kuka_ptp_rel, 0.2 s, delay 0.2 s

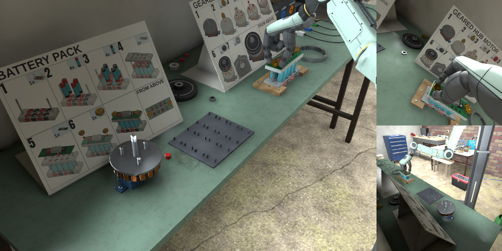R joints -20 13 96 23 -79 -37, 563 277 100, 0 0 -100, 52 85 0, 11, tips 19 36 149, 21 77 151, 9 54 88, -13 49 79. Torso joints 745. Base. Camera -537 393 642, 79 12 -60, 14 -99 -1

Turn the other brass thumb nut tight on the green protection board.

GRIP(16.1)
SET_thumb({thumb_x -9.9, thumb_y 1.7, thumb_z -0.2})
SET_index({index_x 9.8, index_y -1.7, index_z 0.0})
